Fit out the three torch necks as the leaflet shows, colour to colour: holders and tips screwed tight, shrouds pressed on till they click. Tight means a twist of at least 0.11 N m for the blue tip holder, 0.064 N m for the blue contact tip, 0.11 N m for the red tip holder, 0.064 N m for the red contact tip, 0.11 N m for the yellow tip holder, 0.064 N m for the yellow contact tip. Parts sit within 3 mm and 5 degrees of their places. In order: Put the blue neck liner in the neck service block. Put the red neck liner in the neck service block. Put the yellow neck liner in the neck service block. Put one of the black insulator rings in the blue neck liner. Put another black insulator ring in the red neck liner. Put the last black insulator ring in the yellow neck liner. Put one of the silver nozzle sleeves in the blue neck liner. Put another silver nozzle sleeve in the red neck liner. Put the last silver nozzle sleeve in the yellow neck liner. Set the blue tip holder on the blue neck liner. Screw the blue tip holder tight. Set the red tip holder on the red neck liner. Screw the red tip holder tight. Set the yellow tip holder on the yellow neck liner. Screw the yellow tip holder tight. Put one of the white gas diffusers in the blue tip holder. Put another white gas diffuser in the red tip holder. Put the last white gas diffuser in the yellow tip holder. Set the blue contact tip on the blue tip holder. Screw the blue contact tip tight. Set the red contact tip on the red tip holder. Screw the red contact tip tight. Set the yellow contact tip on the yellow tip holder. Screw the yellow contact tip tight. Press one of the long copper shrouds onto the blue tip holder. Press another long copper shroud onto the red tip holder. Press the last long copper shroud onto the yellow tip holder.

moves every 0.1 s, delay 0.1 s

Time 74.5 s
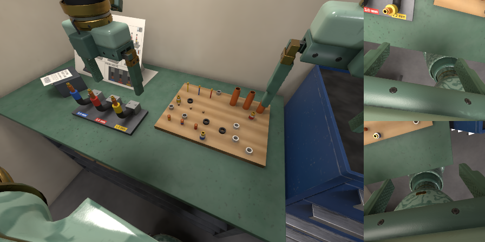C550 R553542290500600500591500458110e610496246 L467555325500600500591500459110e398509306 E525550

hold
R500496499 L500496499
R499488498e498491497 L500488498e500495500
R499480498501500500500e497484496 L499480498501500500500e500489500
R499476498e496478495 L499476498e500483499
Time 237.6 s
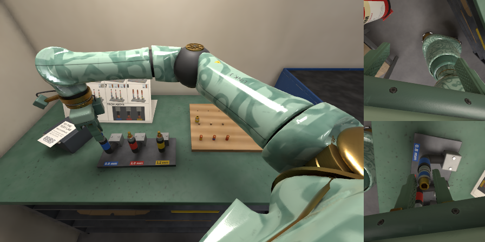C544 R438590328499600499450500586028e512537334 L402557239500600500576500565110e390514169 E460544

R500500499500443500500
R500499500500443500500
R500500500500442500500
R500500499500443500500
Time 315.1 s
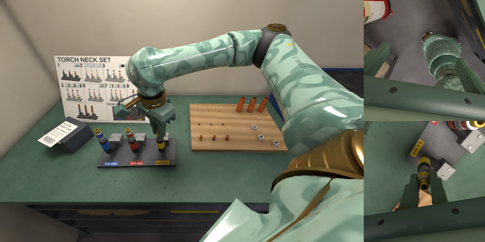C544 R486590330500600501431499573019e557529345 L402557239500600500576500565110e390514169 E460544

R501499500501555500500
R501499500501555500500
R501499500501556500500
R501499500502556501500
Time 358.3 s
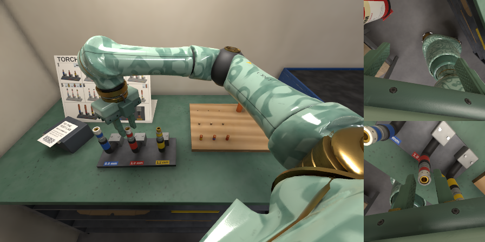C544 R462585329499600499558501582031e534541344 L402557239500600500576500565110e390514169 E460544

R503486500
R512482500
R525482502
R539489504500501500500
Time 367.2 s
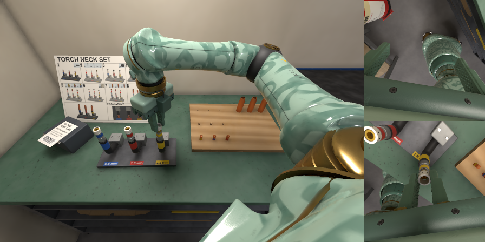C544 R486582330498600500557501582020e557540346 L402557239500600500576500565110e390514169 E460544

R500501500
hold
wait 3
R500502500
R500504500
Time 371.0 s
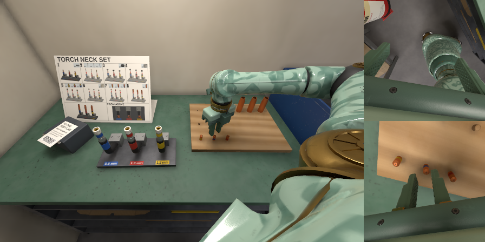C544 R537612351500600500587500550024e604544327 L402557239500600500576500565110e390514169 E460544

hold
hold
hold
R500502500
R500507499
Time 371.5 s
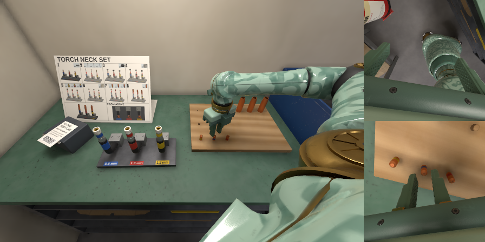C544 R537613351500600500587500550024e605544327 L402557239500600500576500565110e390514169 E460544

R500512499
R500516499
R500514499
R501509500
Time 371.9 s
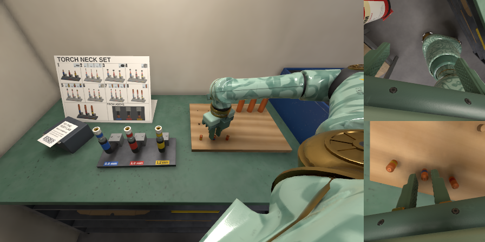C544 R537617351500600500587500550024e604545327 L402557239500600500576500565110e390514169 E460544

R501504500
hold
hold
R500500499500500500476
hold
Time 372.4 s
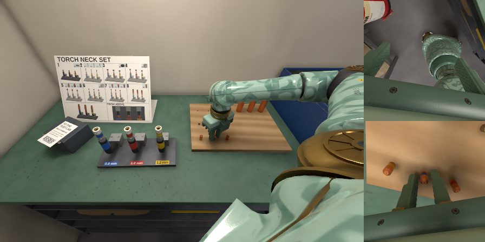C544 R538620351500600500587500550024e604546327 L402557239500600500576500565110e390514169 E460544

hold
hold
R500499500
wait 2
R500494500
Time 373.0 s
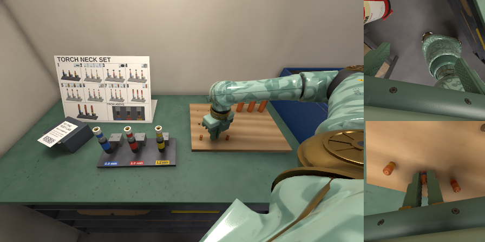C544 R537620351500600500587500550011e604546327 L402557239500600500576500565110e390514169 E460544

R500486500
R498475499
R494468498
R482467496500494500500
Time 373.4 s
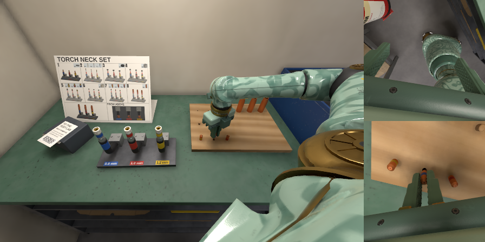C544 R537615351500600500587500550011e604544327 L402557239500600500576500565110e390514169 E460544

R469470493500488500500
R462474492500483499500
R460476491500482500500
R460477491500481500500
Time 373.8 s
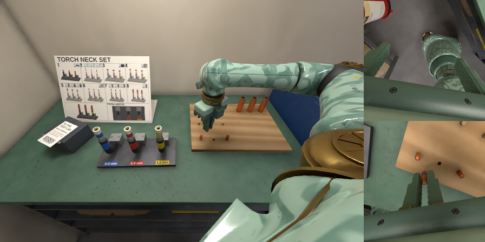C544 R526602348500600500578500562011e597545332 L402557239500600500576500565110e390514169 E460544

R461478491500481500500e465499519
R461478491500481500500e462495518
R460477491500481501500
R460477491500482501500
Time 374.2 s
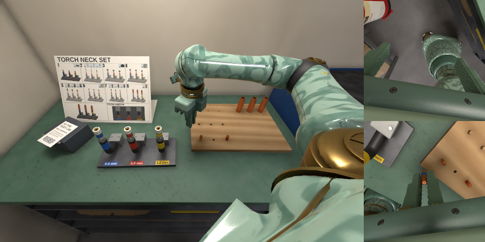C544 R510592345500600500558500581011e582546340 L402557239500600500576500565110e390514169 E460544

R461477491500482501500
R461478491500481500500
R460480491500481500500
R458483491500481501500
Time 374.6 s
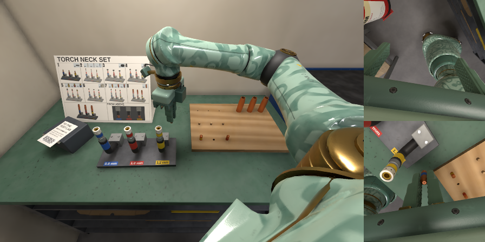C544 R493583341500600500534500594011e565542345 L402557239500600500576500565110e390514169 E460544

R457486490500481501500
R457489490500481501500
R456491490500482501500e454501495
R455493490501482501500e453504492
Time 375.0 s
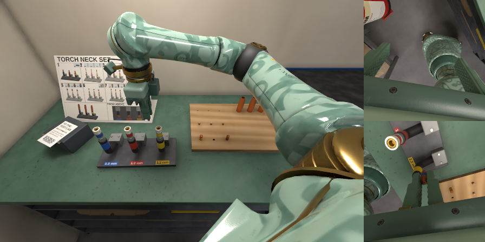C544 R476577337499600499507501600011e546539346 L402557239500600500576500565110e390514169 E460544

R455495489501482501500
R454496489500484501500
R454497489500487501500
R456498490501493501500
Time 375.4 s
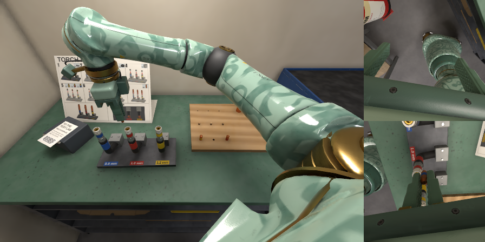C544 R459575333499600499484500599011e526540341 L402557239500600500576500565110e390514169 E460544

R461500491
R472502494
R482505496500500501500
R492504499
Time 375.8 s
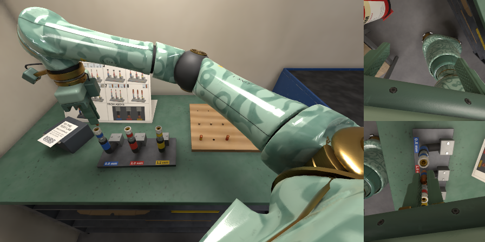C544 R442574328500600500475500597011e511540334 L402557239500600500576500565110e390514169 E460544

hold
hold
hold
hold
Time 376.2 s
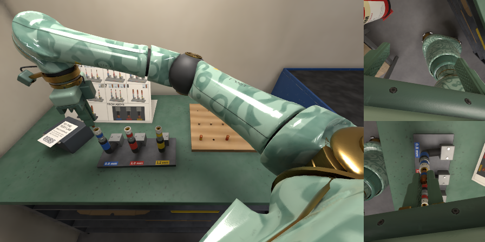C544 R438576328499600499475500597011e509541332 L402557239500600500576500565110e390514169 E460544

R501501500
R501502500e501507500
R502505500e501508501
R502506499
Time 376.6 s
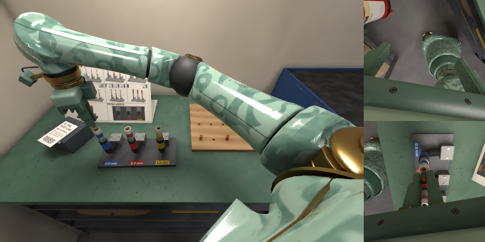C544 R438576328498600499475500597011e509541332 L402557239500600500576500565110e390514169 E460544

R502505500
R501503500
R500502500
R500501500
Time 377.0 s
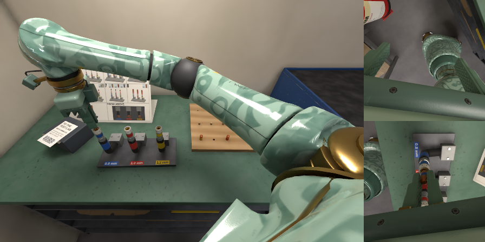C544 R439578328499600499475500597011e510543333 L402557239500600500576500565110e390514169 E460544

hold
R501501499
hold
R501501500
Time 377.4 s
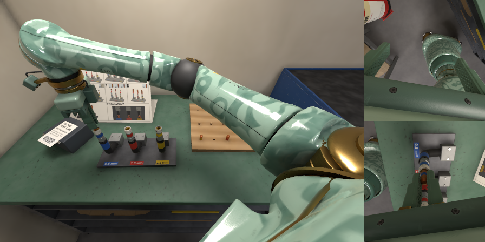C544 R439579328499600499475500597011e510544333 L402557239500600500576500565110e390514169 E460544

R500501500
hold
hold
hold
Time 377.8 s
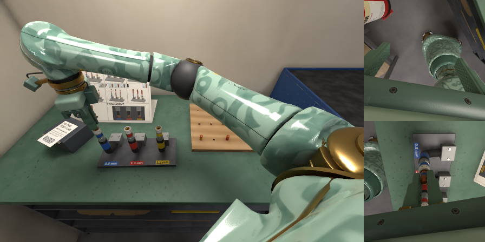C544 R439579328499600499475500597011e509544333 L402557239500600500576500565110e390514169 E460544

hold
R501500500
R501501500500503501500
R501501500500520501500
R501501500500539500500
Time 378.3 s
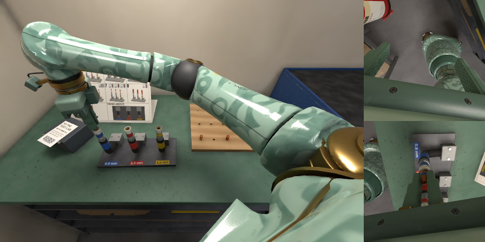C544 R439579328498600499479500598011e510544333 L402557239500600500576500565110e390514169 E460544

R501501500500549500500
R501501500500550500500e502488501
R501501500500551500500
R501501500500551500500
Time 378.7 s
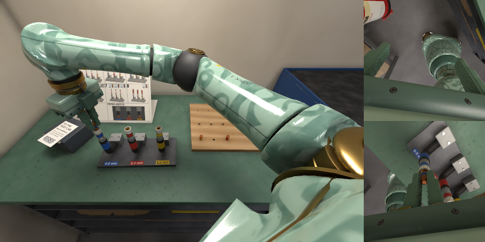C544 R439580328498600500537501593011e511539334 L402557239500600500576500565110e390514169 E460544

R501501500500551500500
R502501500500551500500
R502501500500551500500
R502501500500550500500
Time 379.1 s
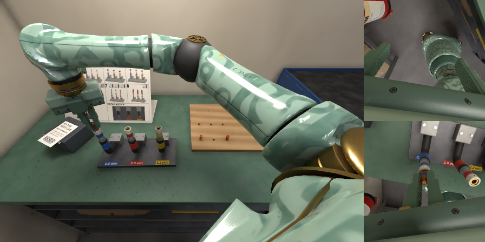C544 R439580328498600500590502543011e512533334 L402557239500600500576500565110e390514169 E460544

R502501500500551500500
R502501500500548500500e501490499
R502501500500530499500
R502501500500511499500
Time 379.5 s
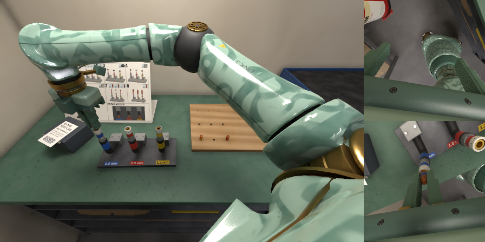C544 R439580328499600500595501468011e512527333 L402557239500600500576500565110e390514169 E460544

R502501500500502500500
hold
hold
R501499500500500500500
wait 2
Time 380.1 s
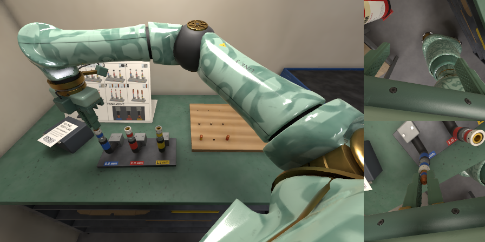C544 R439580328499600500593501463011e512526333 L402557239500600500576500565110e390514169 E460544

hold
R501499500500500500500
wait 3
R501499500500496500510
R501500500500477500500
R502501500500457499500
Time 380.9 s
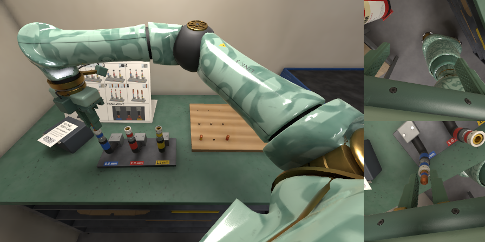C544 R439579328499600500595501468021e512526333 L402557239500600500576500565110e390514169 E460544

R502501500500447499500
R500500500500445500500
R500500499500445500500
R500500499500445500500
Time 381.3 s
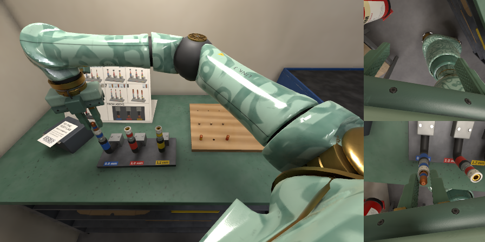C544 R439580328499600499591501542021e512532334 L402557239500600500576500565110e390514169 E460544

R500499500501445500500e498518500
R500499500501446500500
R500500499500445500500
R500500499500445499500
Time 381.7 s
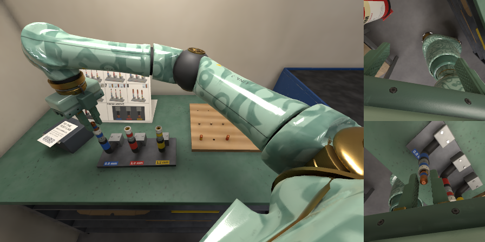C544 R439579328498600500543501590021e511539334 L402557239500600500576500565110e390514169 E460544

R500500499501445499500e496517496
R500499499501445500500
R501500500500445500500
R501500500500445500500
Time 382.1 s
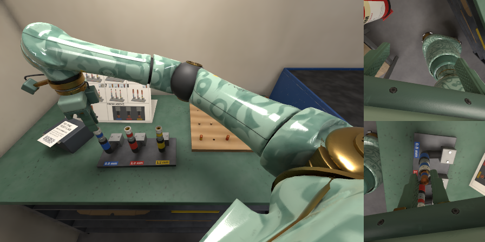C544 R439580328498600499456500590021e510545333 L402557239500600500576500565110e390514169 E460544

R500500500501445500500e498505498
R500499499501446500500
R501499500501446500500e500499500
R501500499500445500500e501498501
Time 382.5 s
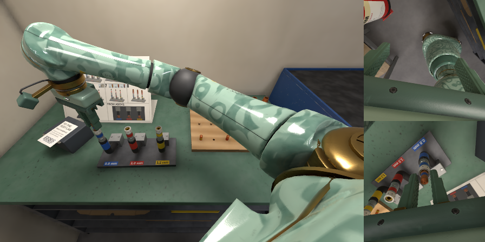C544 R439580328498600499405499531021e509549332 L402557239500600500576500565110e390514169 E460544

R500499500500445500500e500497501
R500500500500445500500e499499500
R500500500501445500500e499501499
R501499500501445500500e500500500
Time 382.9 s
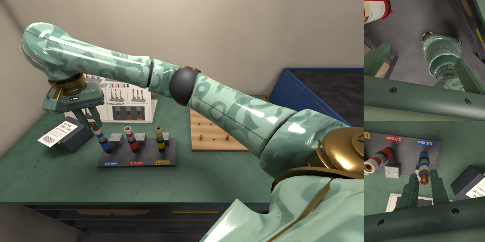C544 R439580328498600499407498463021e509548332 L402557239500600500576500565110e390514169 E460544

R501499499500445500500e499500500
R501500500500445500500e500499501
R500500500500445500500e500499500
R500499500501446500500e499500500
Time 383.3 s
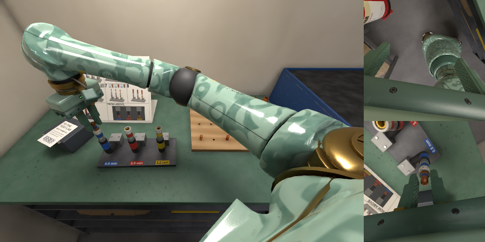C544 R439580328499600499471499404021e509548332 L402557239500600500576500565110e390514169 E460544

R500499499500445500500e499502499
R501500499500445500500
R501499500500445500500
R500499500501449500500
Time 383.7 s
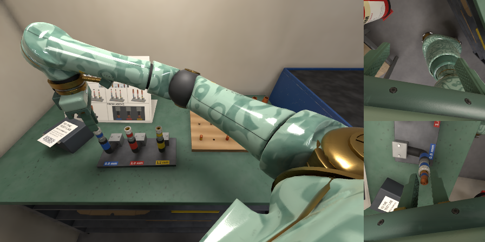C544 R439580328499600499548500412021e508549331 L402557239500600500576500565110e390514169 E460544

R500500499501465500500
R500500499500488500479
R501500500500518500500
R501499500500542500500
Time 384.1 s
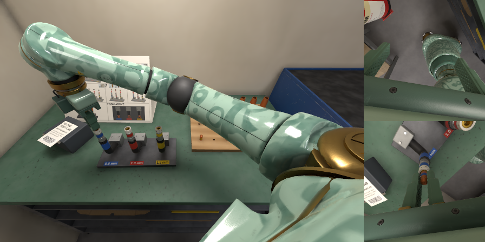C544 R439580328499600499576500436011e507553330 L402557239500600500576500565110e390514169 E460544

R501500500500553500500
R501500500500556500500
R501500500500557500500e504486504
R501500500499556500500
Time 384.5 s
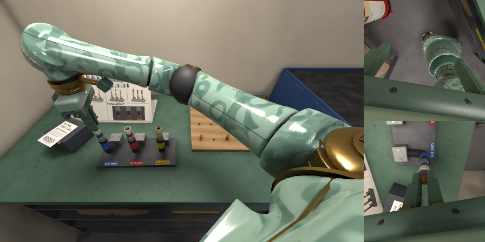C544 R439580328499600499512499401011e509547332 L402557239500600500576500565110e390514169 E460544

R501500500499555500500
R502500500500555500500
R502500500500555500500
R502500499500555500500
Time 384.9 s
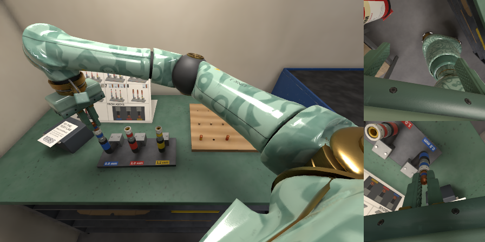C544 R439580328498600499445498416011e511541334 L402557239500600500576500565110e390514169 E460544

R502500499500555500500
R502500499499555500500
R502500499499556500500
R502500500499555500500
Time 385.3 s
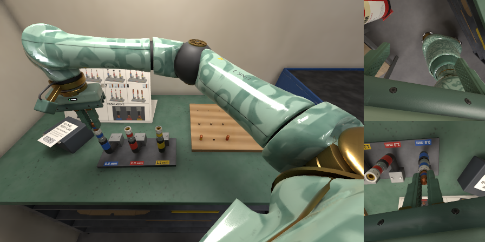C544 R439580328498600499400498491011e512535334 L402557239500600500576500565110e390514169 E460544

R502500500499556499500
R502500500500556499500
R502500500500556500500
R502500500500554500500
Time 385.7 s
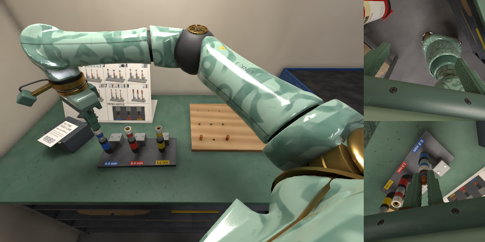C544 R439580328498600499425499566011e512528334 L402557239500600500576500565110e390514169 E460544

R502500500500555500500
R502500500500556500500
R502500500500555499500
R502500500500555499500e499480492
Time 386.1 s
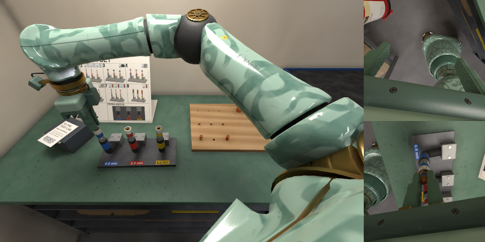C544 R439580328498600500495500600011e513522332 L402557239500600500576500565110e390514169 E460544

R502500500500555500500
R502500500500555500500
R502500500500554499500e497492495
R502500500500555499500e499496497
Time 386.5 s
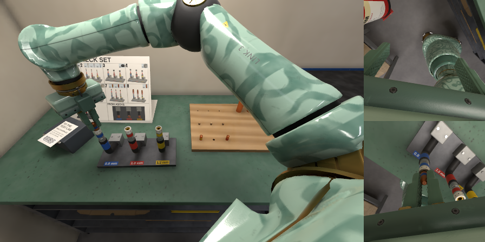C544 R439580328498600500560501580011e512514329 L402557239500600500576500565110e390514169 E460544

R502500500500555499500e500499499
R503500500500555500500e499499500
R503500500500555500500e501500501
R503500500500552499500
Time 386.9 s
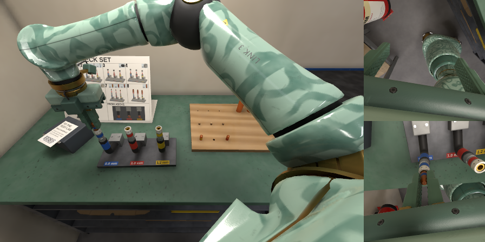C544 R439580328498600500600502503011e511513328 L402557239500600500576500565110e390514169 E460544

R503500500500533499500
R503500500500513500500
hold
hold
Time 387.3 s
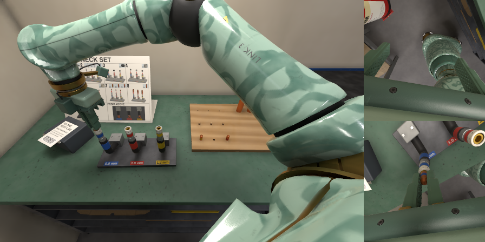C544 R439580328498600499593501463011e511512328 L402557239500600500576500565110e390514169 E460544

R501499500500500500500
hold
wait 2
R501499500500500500500
hold
